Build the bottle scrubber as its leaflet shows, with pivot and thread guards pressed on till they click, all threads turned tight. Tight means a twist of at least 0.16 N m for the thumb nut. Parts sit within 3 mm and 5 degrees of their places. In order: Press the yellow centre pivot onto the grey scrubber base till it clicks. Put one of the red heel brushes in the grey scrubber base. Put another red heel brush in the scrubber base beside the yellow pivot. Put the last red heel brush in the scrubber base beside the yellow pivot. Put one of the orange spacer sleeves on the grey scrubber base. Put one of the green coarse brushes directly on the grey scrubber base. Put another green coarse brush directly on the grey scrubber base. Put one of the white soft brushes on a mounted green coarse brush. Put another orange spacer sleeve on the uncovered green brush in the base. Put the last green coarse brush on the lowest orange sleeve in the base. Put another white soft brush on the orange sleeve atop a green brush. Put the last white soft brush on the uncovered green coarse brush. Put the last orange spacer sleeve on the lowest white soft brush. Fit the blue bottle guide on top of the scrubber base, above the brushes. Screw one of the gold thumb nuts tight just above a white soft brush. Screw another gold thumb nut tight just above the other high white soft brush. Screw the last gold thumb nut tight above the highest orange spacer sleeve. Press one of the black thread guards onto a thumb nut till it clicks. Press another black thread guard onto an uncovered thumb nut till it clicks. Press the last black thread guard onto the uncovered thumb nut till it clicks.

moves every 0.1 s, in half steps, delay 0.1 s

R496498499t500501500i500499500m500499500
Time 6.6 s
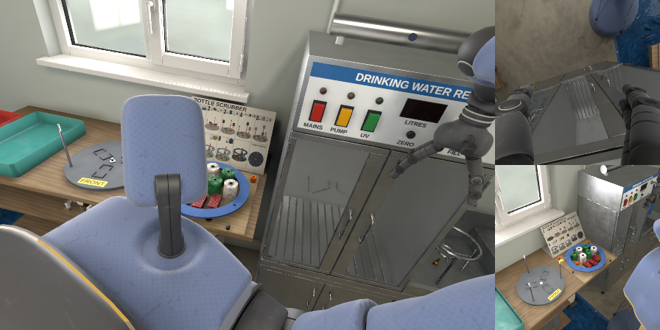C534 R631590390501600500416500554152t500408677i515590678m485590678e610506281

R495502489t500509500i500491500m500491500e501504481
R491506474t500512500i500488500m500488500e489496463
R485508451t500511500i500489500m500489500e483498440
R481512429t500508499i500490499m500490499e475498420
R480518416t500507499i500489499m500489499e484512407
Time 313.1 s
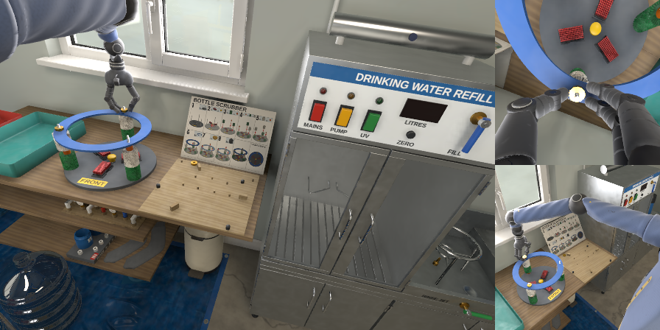C534 R373631545500600500407500464029t500473676i515525678m485525678e415513450

R498498499500396500500e483466500
R497500498500396500500
R498498496500398500500
R499496497500398500500m500501500
R499500497500396500500
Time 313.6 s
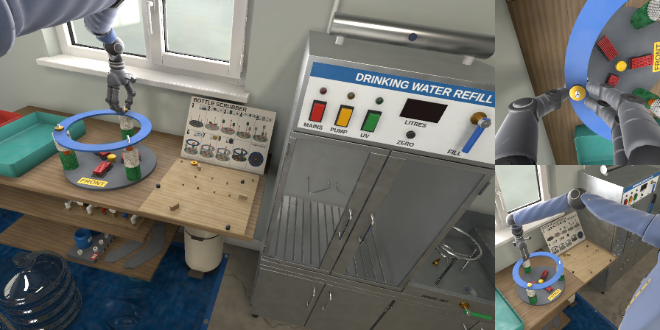C534 R372630545500600500480500402029t500473677i515525678m485525678e412504449

R497500498499396502500
R498500499499398502500e473466496
R499498497502402501500
R498500496502414501500
R498504496500450500500e494504501
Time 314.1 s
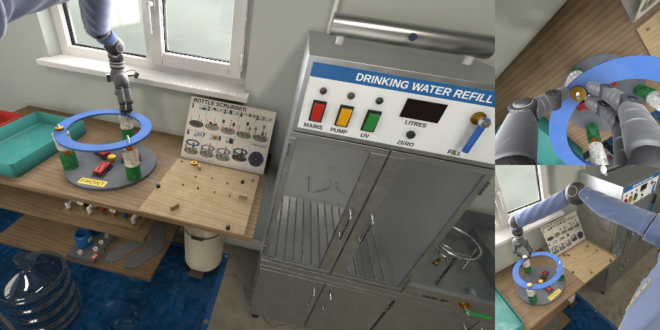C534 R372631545500600500568500427029t500473677i515525678m485525678e406494448

R498506499
R500506500
R499506497
Rt500499500
hold
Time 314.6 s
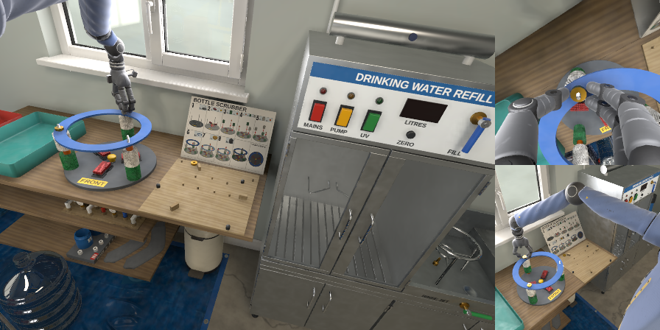C534 R372631545500600500573500432028t500474676i515525678m485525678e407495449

R499504497
R499500497t500499500
R498496496t500504500i500496500m500496500e502512501
R498496496i500495500m500495500
Rt500505500m500495500
R497498498500500500500t500500499i500495500m500495500
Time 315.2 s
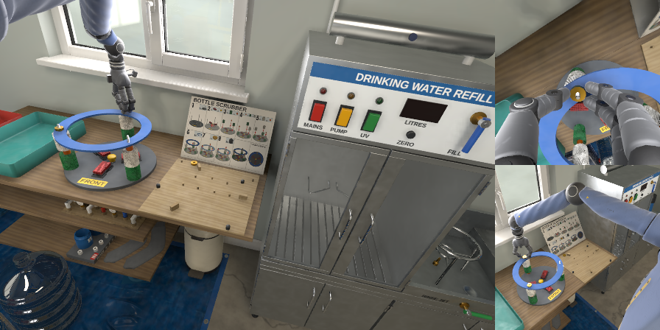C534 R372630545500600500573500431023t500476677i515521678m485521678e408496449

Ri500495500m500495500
Rt500499500i500500499m500495500
Rt500506499i500498499m500497499
Rt500511497i500495497m500495497
R497500498500506500500t500513496i500492498m500493497
R497500498500540500500t500509497i500493498m500494497e512534503
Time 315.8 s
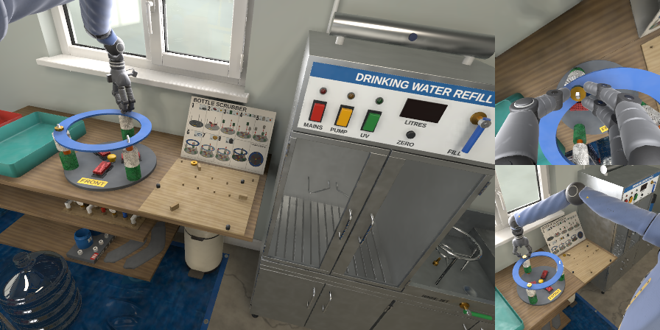C534 R372630545500600500572500431019t500477676i515520678m485519678e408496449

R498500499501578498500
R499500497501596498500t500509497i500491497m500492497
R498500496500600500500t500510497m500491497
R498500496500602500500t500512496i500490497m500491497
R498500496500600500500
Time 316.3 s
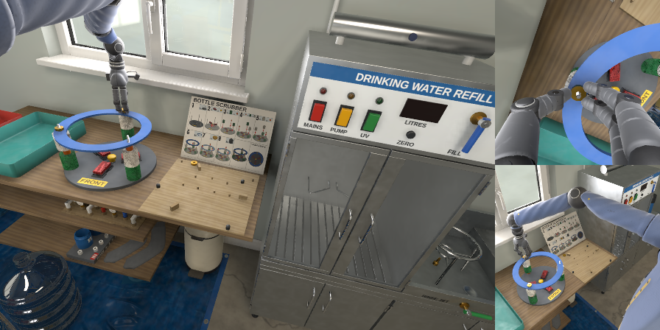C534 R372630545500600500502500400018t500478676i515520678m485518678e414507449

R497500498500592500500
R498500496498584499500e492526502
R498500496498586499500
R495500497501592498500
R496500495501598498500e497528501
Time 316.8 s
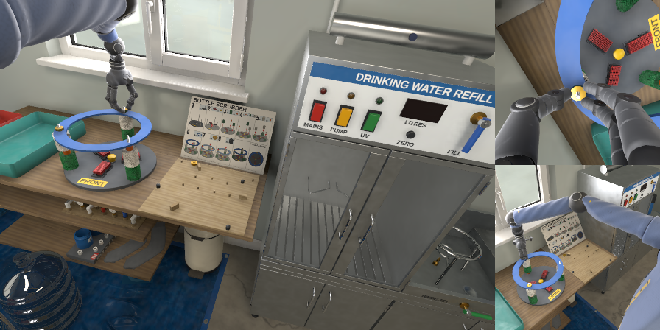C534 R373630545500600500424500434018t500478676i515519678m485517678e416514449

R496500495500600500500
R495500497500590500500e493520500
R495500497500570500500e492502502
R495500497500554500500e490496500
R495500497500550500500
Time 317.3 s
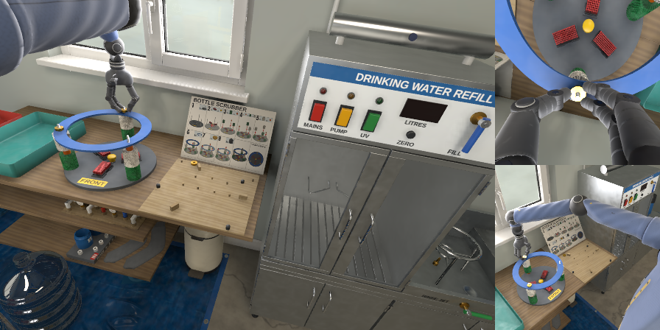C534 R373630545500600500400500510017t500478677i515518678m485517677e417517449

R495500497500548500500e492500502
R495500497500548500500
R495500497500548500500e494506501
R495500497502548501500e493498500
R495500497500548500500e492498502
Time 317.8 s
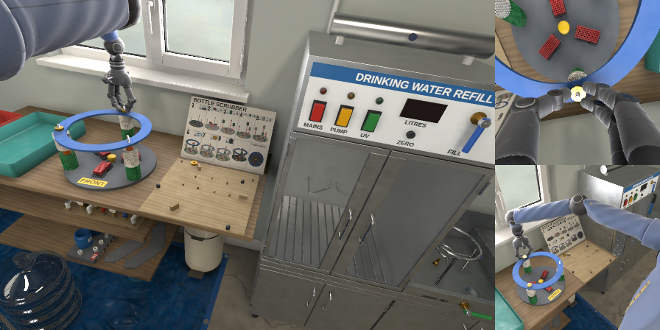C534 R373630545500600500416500555017t500477677i515517677m485517677e417516449

R495500497500548500500
R495504497500548500500t500511496i500496499m500495499e494512501
R498502499500484500500t500507498i500499500m500497500
R498504499t500504499i500502501m500498500
hold
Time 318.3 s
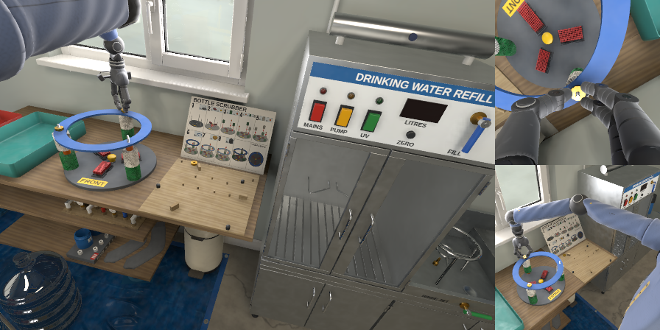C534 R373629545500600500427500569013t500480676i515515677m485516677e416515449

Ri500501500
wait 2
R497500498500500500500
hold
Rt500504499i500498500
R499502497
R498500496500500500500
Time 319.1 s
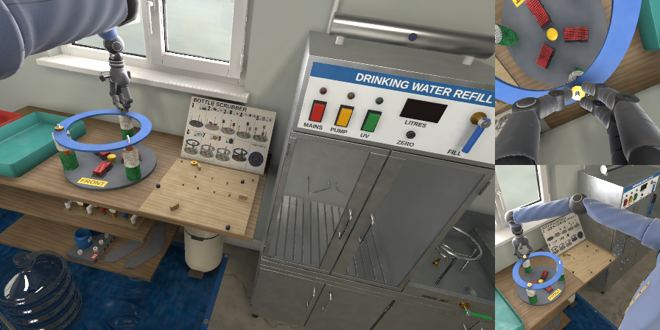C534 R373629545500600499427501568013t500480676i515515677m485516677e416515449

R497500498m500498500
hold
Rt500503499i500499500m500498499
Rm500498499
hold
Rt500498500i500504500m500503500
Rt500493501i500509501m500508501
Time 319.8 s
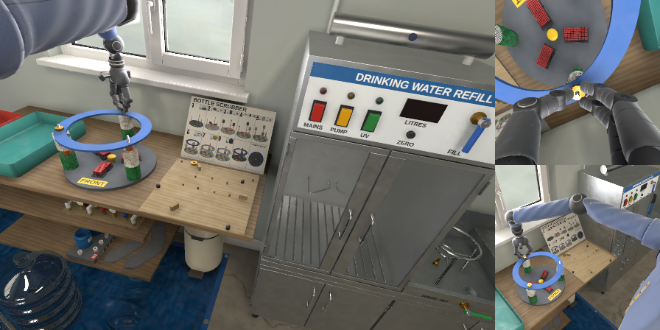C534 R373629545500600499427501569010t500482675i515514677m485515677e416515449

Rt500492501i500511501m500510501
Rt500492501m500508501
R499500497
Rt500498500
hold
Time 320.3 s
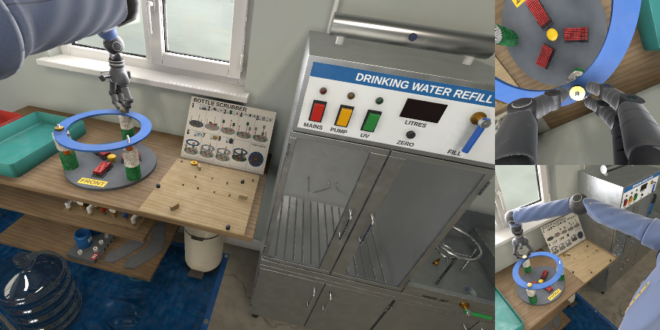C534 R373629545500600499427501568029t500473676i515525678m485524678e416515449

R499502497500480500500t500505500i500495500m500495500
R498506499500444500500t500504500
R498506499502420501500t500504500i500495500m500495500
R498502499502412501500t500504500i500495500m500495500
R498500499500426500500t500499500i500495500m500498500e484476499
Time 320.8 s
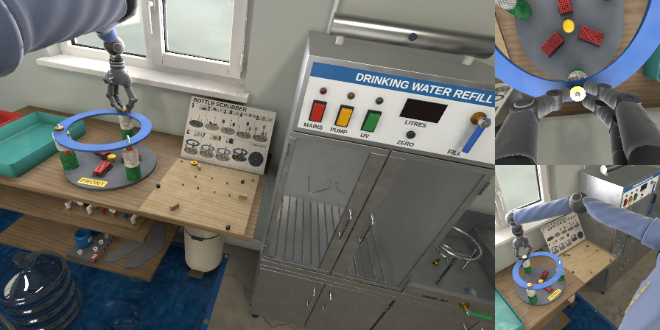C534 R373630545500600500402500521021t500476677i515520678m485520678e416512449

R497500498500460500500t500501499i500499499
Rt500504498i500496498m500498499
Rt500509497i500496498m500495498
Rt500507498m500496498
R498500496500508500500t500507498i500494498m500495498
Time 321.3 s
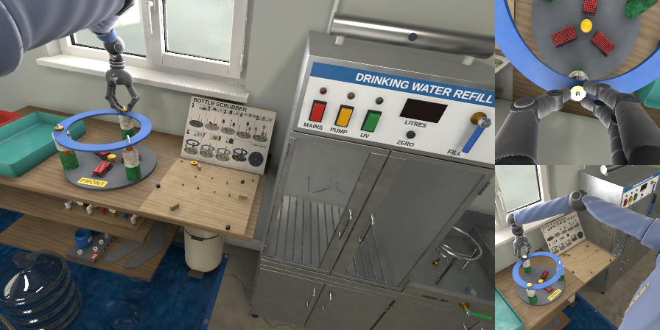C534 R373630545500600500400500503018t500478676i515519678m485518678e415509449

R498502496500530500500t500507498m500495498
R499502497500546500500t500508498i500493498m500494498
R498502496500552500500t500509498i500493498m500493498
R498502496501548498500t500510496i500492497m500492497
R498504496500534500500t500506498i500496499m500495498
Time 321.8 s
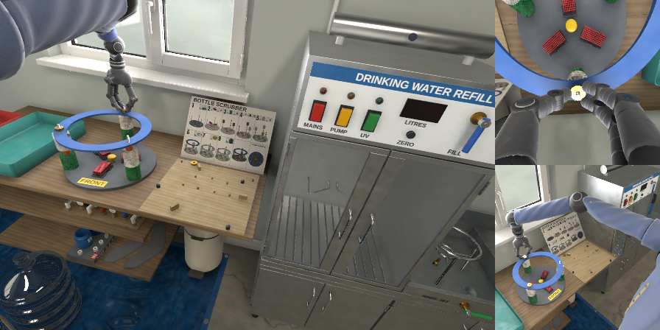C534 R373629545500600500408500540014t500479676i515516677m485516677e417513449

R497506498500522500500t500502500i500499500m500499500
R497506498500518500500i500501500
R497506498500518500500
R499506497500518500500
R498506496500522500500
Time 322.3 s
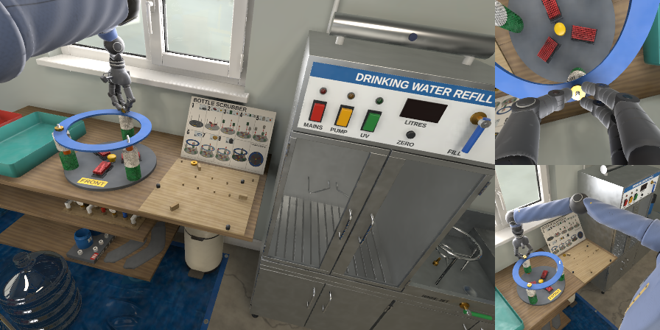C534 R373629545500600500418500557014t500480676i515516677m485516677e417515449

R497506498500536500500
R497504498500548500500e493514500
R498506496500552500500t500502499
R497506498501552498500
R497506498501554498500i500501501e492504502
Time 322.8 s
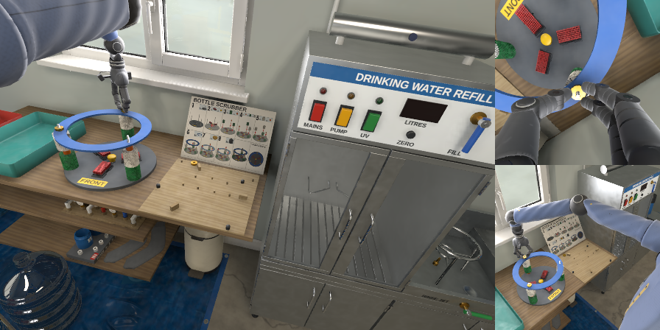C534 R373629545500600500448500586016t500478676i515516676m485517678e417518449

R497506498500554500500
R497506498500552500500e494502501
R498506496500552500500i500498500e496498499
R497504498500552500500
R497502498501552498500m500497499
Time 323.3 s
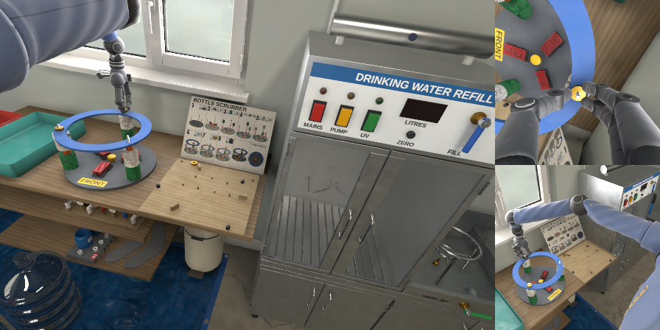C534 R373630545500600499496501600016t500478676i515516677m485518678e417517449

R497502498501552498500i500499500
R498502499502554501500
R498504499502554501500e497516501
R499504497500544500500
R498506496501524498500
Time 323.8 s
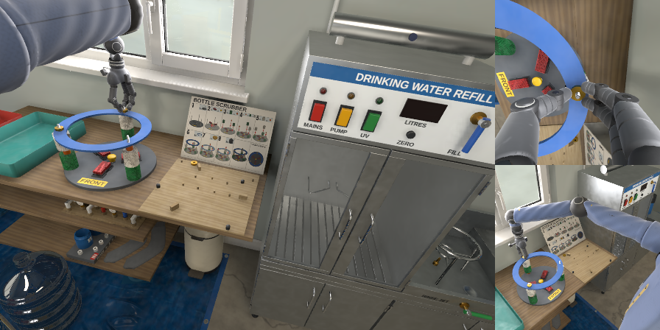C534 R372629545500600500542500591015t500479676i515516677m485517678e418520449

Rt500503499i500499500m500496499
hold
hold
R498500499
hold
R498502496
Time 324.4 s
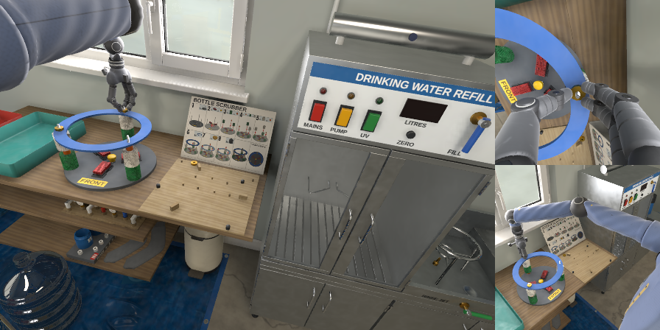C534 R373629545500600500545500589014t500479675i515515677m485517678e418521449

hold
R498500499
hold
hold
Rt500503499
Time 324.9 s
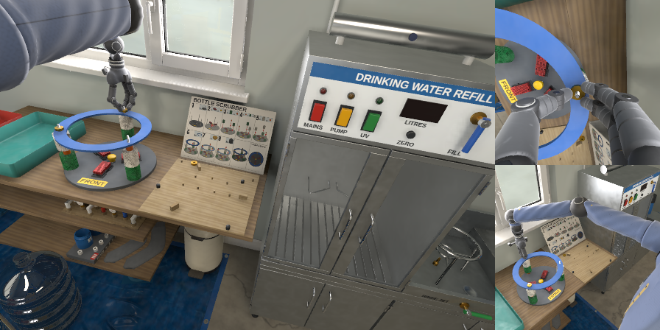C534 R373629545500600500545500589013t500480676i515515677m485516677e418520449

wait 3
Rt500503500
hold
Rt500501500i500501500m500499500
Rt500497500i500505500m500504500
Rt500494501i500509501m500508501
Rt500494501i500509501m500509501
R498500496t500494501m500507501
Rt500497500
Rt500499500
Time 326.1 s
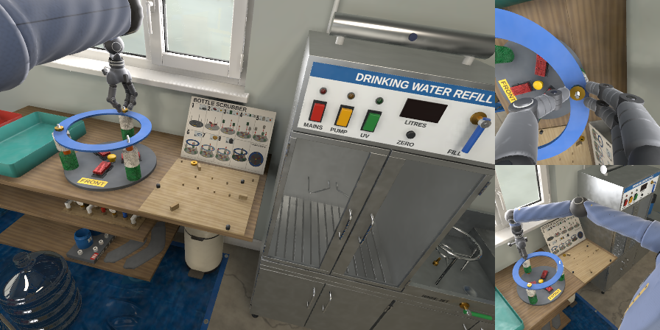C534 R373629545500600500545500590028t500473677i515524678m485524678e418520449

hold
R498502499500470500500
R499506497500428500500
R498506496499406502500
R499504497499398502500e484474502
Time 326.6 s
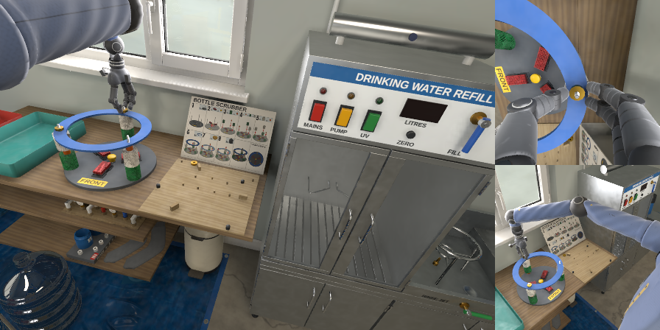C534 R373630545500600500510500599030t500473677i515525678m485525678e418519449

R499500497500398500500
R499498497500398500500t500501500i500499500m500498500
R501504496500396500500t500505500i500495500m500494500
R500498500500396500500e485466497
R498498499500396500500t500505500i500494500m500494500
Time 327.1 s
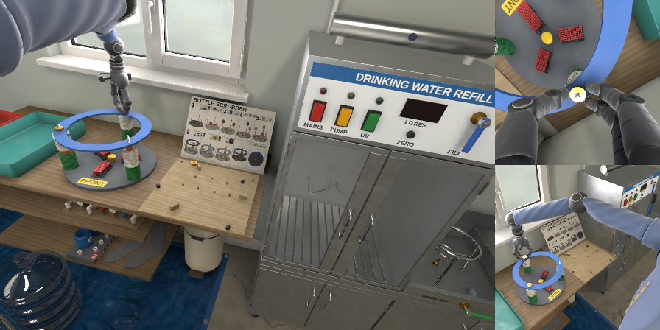C534 R373630545500600500422500563024t500476677i515523678m485522678e415509449

R497498498499398502500t500499500i500494500m500494500
R498496499499426502500i500494500m500499500
R499500497500468500500t500505499i500498499m500498499
Rt500509497i500496497m500497498
Rt500510497i500495497m500495498
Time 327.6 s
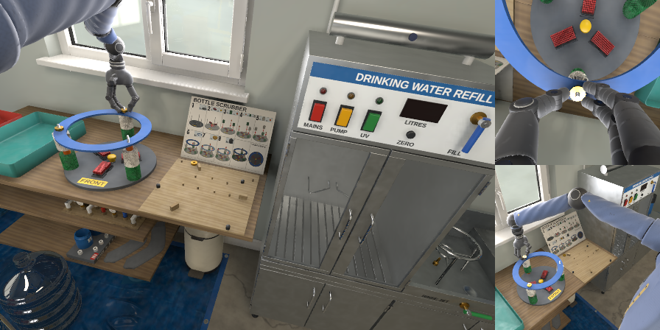C534 R373630545500600500400500503020t500476677i515519679m485518678e413505449

Rt500507498i500495498
R497500498500514500500t500508498i500493498m500493498
R497500498501534498500t500509497m500493497e507532504
R497500498501548498500t500510496i500492497m500492497
R499500497500554500500t500512495i500492497m500492497
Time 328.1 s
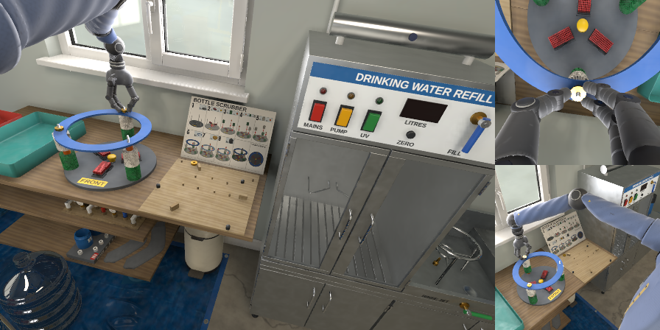C534 R373630545501600500402501520018t500477677i515519678m485518678e414509449

R498502496500544500500t500513495i500491497m500491497
R497502498500528500500
R497504498500520500500t500509497i500493498m500494498
R497504498500518500500t500505499i500497499m500498500
R498506496500518500500t500502499i500499499m500501500
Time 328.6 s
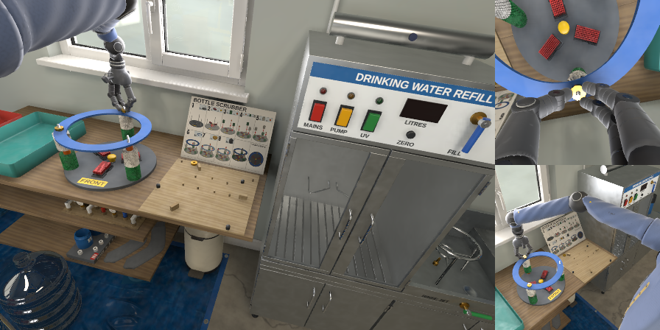C534 R373629545500600500414500550013t500480676i515516677m485515677e416512449

R498506496500518500500
R497506498500526500500
R497506498500540500500t500502500i500499500m500499500
R497504498501550498500t500503500
R498504496501552498500i500500501
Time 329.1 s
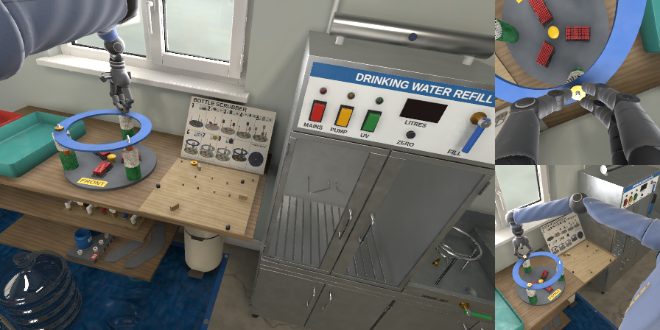C534 R373630545500600500431500572015t500479676i515516676m485517677e416515449

R498506496500552500500
R497506498500552500500
R497508498500552500500e493508500
R497508498500552500500e493498500
R497506498501552498500e494506501
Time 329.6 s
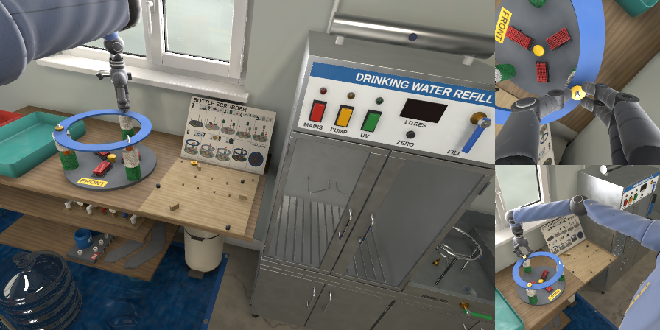C534 R373630545500600500474500597015t500479676i515516677m485517678e417517449

R497504498501552498500
R497504498500554500500e497510501
R497506498500554500500
R497504498501552498500
R498504499501552498500m500496499
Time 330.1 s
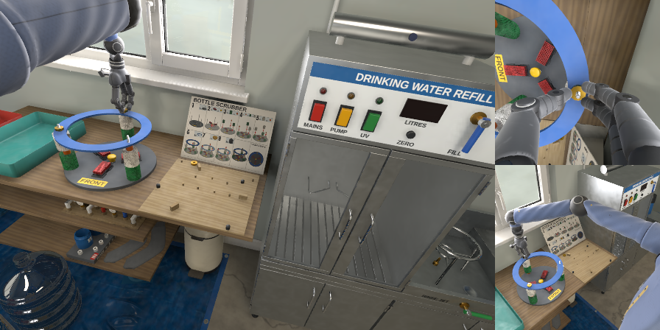C534 R372629545500600500524500597017t500478677i515516677m485518678e417519449

R499506497500538500500i500501500
R498506496500518500500
hold
hold
R497500498
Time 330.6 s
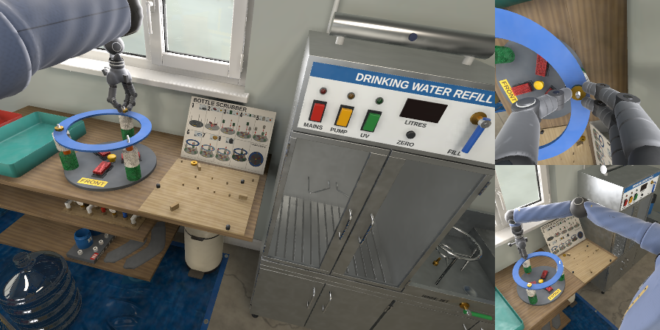C534 R373630545500600500545500589016t500479676i515518677m485518678e418521449

hold
Ri500498500
hold
R498500496
hold
hold
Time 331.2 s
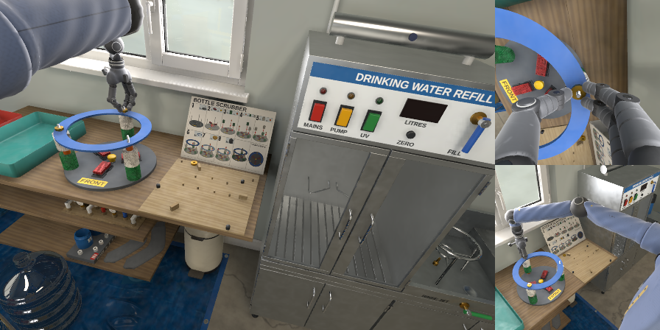C534 R373629544500600500545500589014t500480676i515517678m485517678e418521449

hold
Rt500504499i500497499m500496499
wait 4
Rt500502500i500498500m500498500
Rt500499500i500501500m500501500
Rt500498500i500502500m500502500
Rt500497500i500503500m500503500
Rt500496500i500504500m500504500
Rt500495500i500506500m500507500
Rm500508500
hold
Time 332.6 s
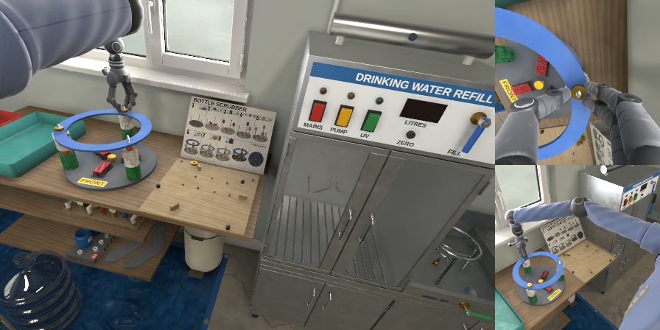C534 R373629544500600500545500589025t500475676i515523678m485522678e418521449

R499498497m500502500
hold
R498502499500476500500
R498506499500436500500
R498506499500410500500
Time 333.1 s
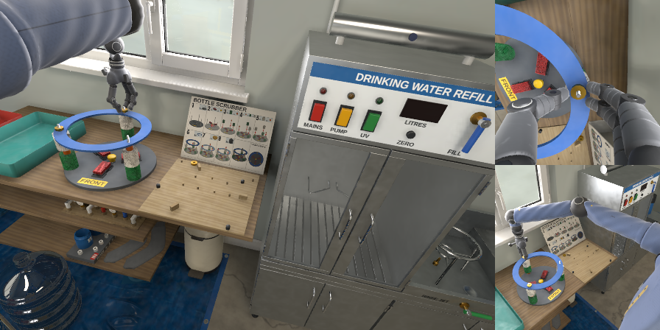C534 R373630545500600500531500595029t500474676i515525678m485526678e418520449

R499504497499400502500e488474499
R499502497499396502500
R499498497500396500500
R499498497500398500500t500504500i500496500m500496500
R501500498500398500500e484468499
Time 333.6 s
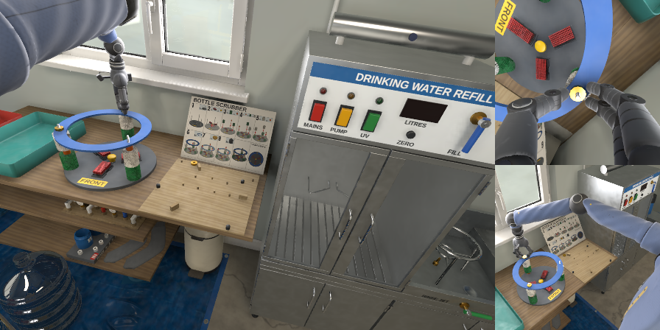C534 R373630545501600500439501579029t500474676i515525678m485525678e415512449

R498500499499398502500t500504500i500496500m500496500
R498498499499396502500t500504500i500496500m500496500
R499502497500416500500t500500501i500496500m500496500e483474496
R498498499502458501500t500500499i500501500m500496500
Rt500503499i500498499m500499500
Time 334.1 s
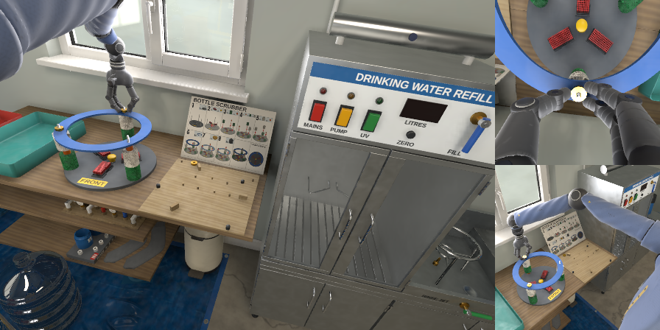C534 R373630545500600500400501505021t500477677i515520678m485520678e412504448

Rt500507497i500496498m500498499
Rm500497498
R497500498500510500500t500508498i500494499m500495498
R497500498500532500500i500494499e507534504
R497500498501548498500m500495498e515552506
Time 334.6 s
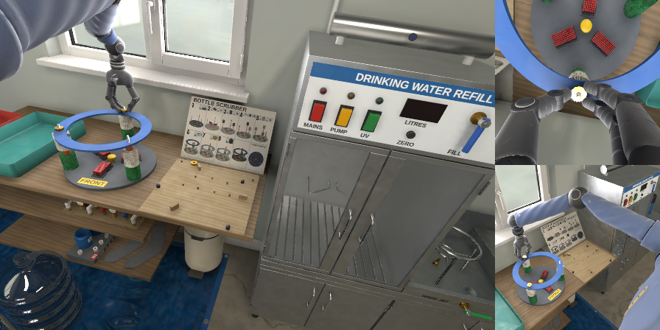C534 R373630545500600500400500509019t500478676i515519678m485519677e414506448

R498502496501552498500t500510496i500494498m500495498
R498502496500552500500t500512496i500493497m500494498
R496502495500554500500t500513495i500492497m500493498
R497502498500554500500
R497504498500552500500i500492498m500493498e491516503
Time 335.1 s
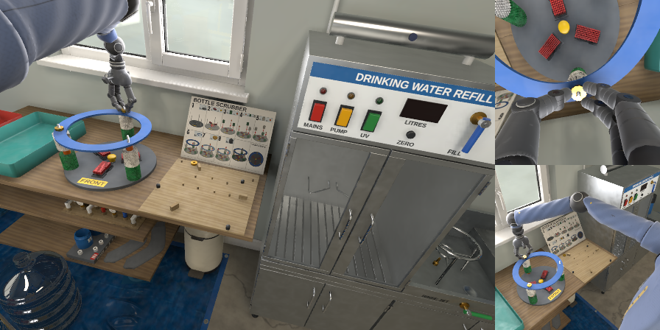C534 R373630545500600500417500556015t500480676i515517677m485517677e417514449

R497504498500552500500t500507498i500497500m500498500
R497506498500552500500t500502500i500501501m500500501
R498510496500554500500t500499501i500502500m500503501
R498500499500480500500i500501500m500501500
R498502499500456500500t500501501i500497499m500498499
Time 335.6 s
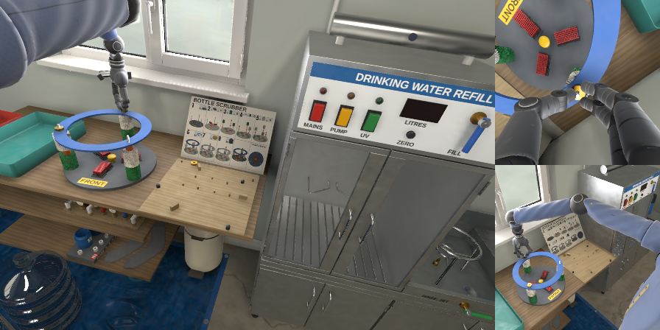C534 R373629545500600500447500585007t500486673i515516677m485516677e417515449

Rt500502500m500497499
Rt500504499i500496499m500496499
Rt500504499i500497499
Rt500505498i500496499m500497499
R498500499t500506498m500496499
Ri500495499
Rt500507497i500494498m500495498
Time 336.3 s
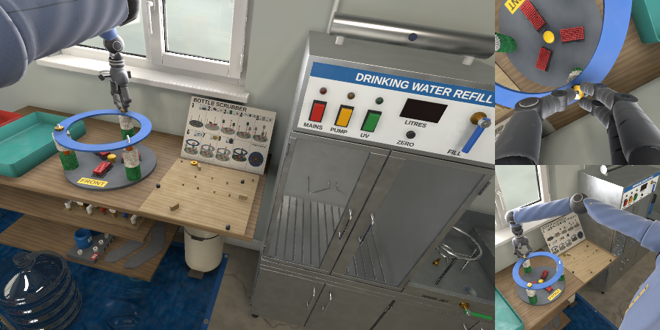C534 R373628545500600500433500575005t500486674i515513676m485513676e417515449

Rt500508497m500495498
R498500496
Rm500494498
Ri500494498
Rm500494498
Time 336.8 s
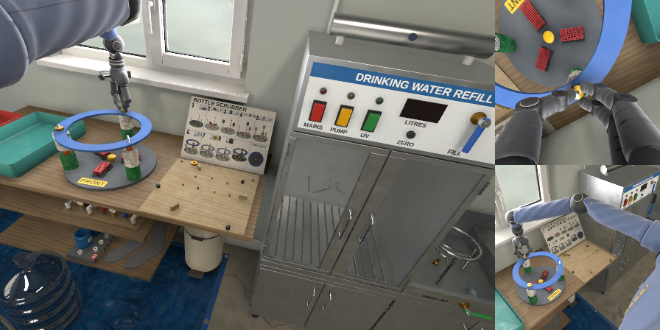C534 R373628545500600500434500575005t500486674i515513677m485513677e418514449

Rm500495498
Rt500502499i500499499m500499499
Rt500493501i500507500m500507500
Rt500488502i500511501m500511501
Rt500487503i500511502m500511502
R498500499
Rt500497501
hold
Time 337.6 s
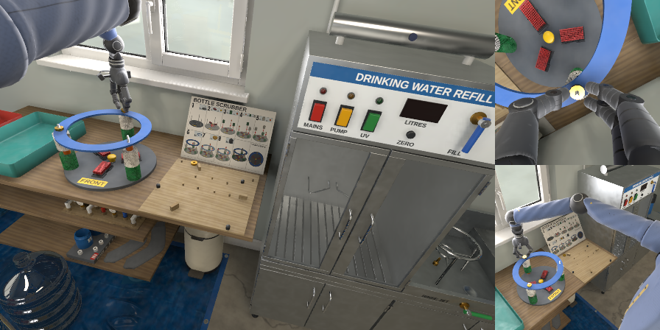C534 R372628545500600500434500575029t500473677i515524678m485524678e417514449

R499500497500490500500t500506500i500495500m500495500
R499504497500452500500
R499506497500414500500t500506500i500494500m500495500
R498504496500400500500i500494500m500495500e487472498
R498502499500408500500t500501499i500494500m500495500
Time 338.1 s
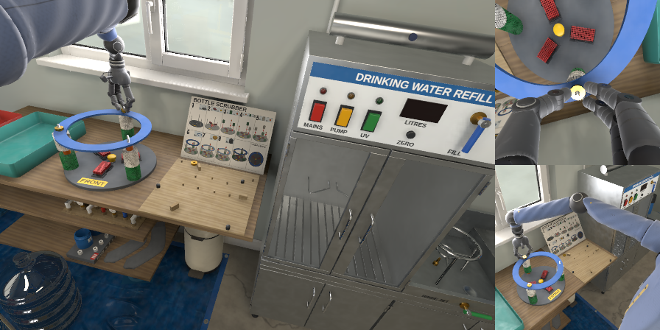C534 R373629545500600500408500538020t500478677i515519678m485520678e416510449

R498502499500444500500t500503499i500499500m500499500
Rt500506498i500497498m500499499
Rt500508498i500497498m500499499
Ri500495498m500498499
R497500498500506500500m500497499
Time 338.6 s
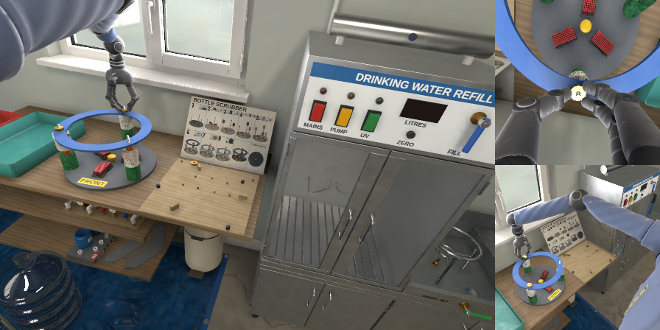C534 R373629545500600500400500505016t500479677i515518678m485518678e415508449

R497502498500524500500
R497504498502542501500i500496499
R497504498500552500500i500497499
R497506498500550500500
R497508498500538500500
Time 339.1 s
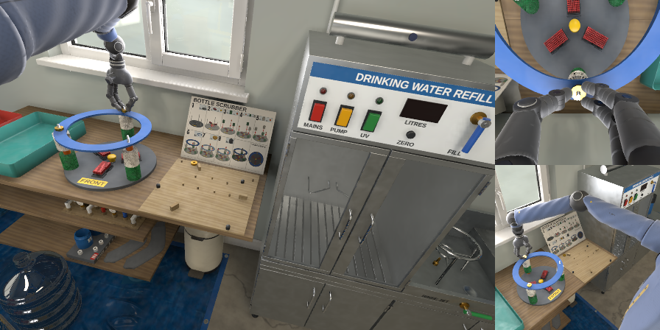C534 R373629545500600500407500536014t500480677i515515677m485517677e416512449

R498508496500524500500
R498508496500518500500e494506501
R497508498500518500500
R497508498501518498500
R497508498501522498500
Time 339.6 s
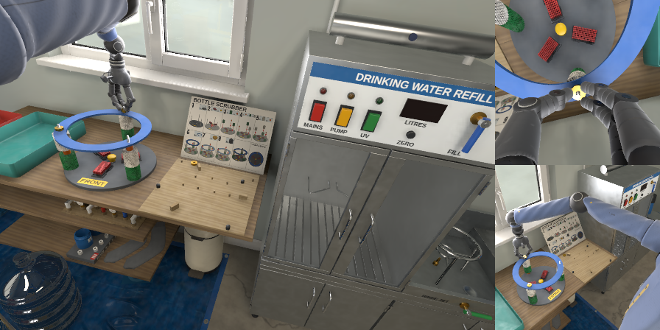C534 R373629545500600500417500555012t500481677i515514677m485516677e417513449

R497510498500534500500
R498510496500546500500
R498510496502552501500
R498510499502554501500
R498500499498484499500
